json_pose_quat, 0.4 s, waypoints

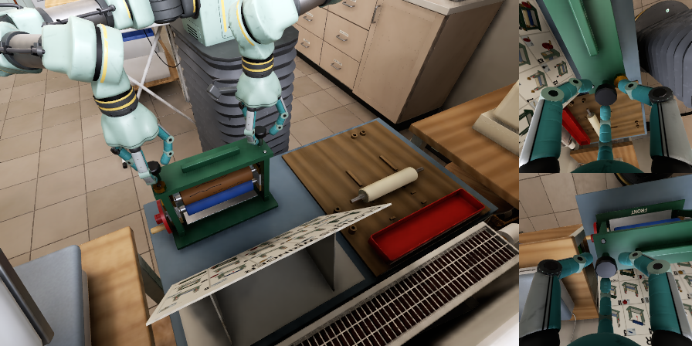R 399 -420 971, 0 1 -100, 71 70 0, 44, tips 0 -30 146, 26 15 146, -26 15 147. L 429 -171 970, 0 0 -100, -99 -10 0, 45, tips 0 30 147, 26 -16 147, -27 -15 147. Base. Camera 835 -428 1369, -56 35 -75, 55 84 -2
{"right": {"position": [0.399, -0.420, 0.971], "rotation": [0.003, -0.385, -0.923, -0.003], "gripper": 0.044, "thumb": [0.000, -0.030, 0.146], "index": [0.026, 0.015, 0.146], "middle": [-0.026, 0.015, 0.147]}, "left": {"position": [0.429, -0.171, 0.970], "rotation": [0.001, 0.742, -0.670, -0.001], "gripper": 0.045, "thumb": [0.000, 0.030, 0.147], "index": [0.026, -0.016, 0.147], "middle": [-0.027, -0.015, 0.147]}, "base": [0.000, 0.000, 0.000]}

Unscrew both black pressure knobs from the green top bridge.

{"right": {"position": [0.399, -0.421, 0.971], "rotation": [0.004, -0.384, -0.923, -0.003], "gripper": 0.026, "thumb": [0.000, -0.021, 0.146], "index": [0.019, 0.011, 0.146], "middle": [-0.019, 0.011, 0.147]}, "left": {"position": [0.428, -0.171, 0.970], "rotation": [0.001, 0.744, -0.668, -0.001], "gripper": 0.025, "thumb": [0.000, 0.020, 0.147], "index": [0.019, -0.011, 0.147], "middle": [-0.019, -0.011, 0.147]}, "base": [0.000, 0.000, 0.001]}
